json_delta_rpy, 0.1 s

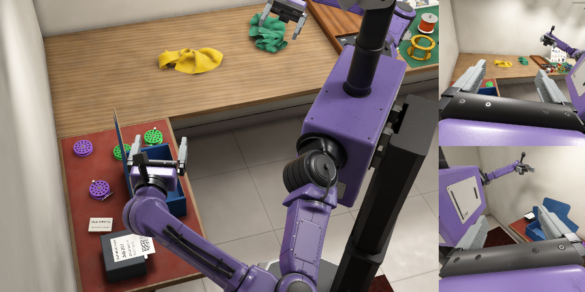R 346 -243 465, -8 99 -7, 98 9 18, 94. L 407 327 495, 38 -92 -7, -93 -38 3, 94. Base. Camera -51 1014 1429, 27 -60 -75, -90 -44 3

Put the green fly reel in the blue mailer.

{"right": {"position": {"x": 0.7, "y": 0.5, "z": -0.1}}, "base": {"forward": 14.8, "left": 0.3, "turn_left": 2.8}}
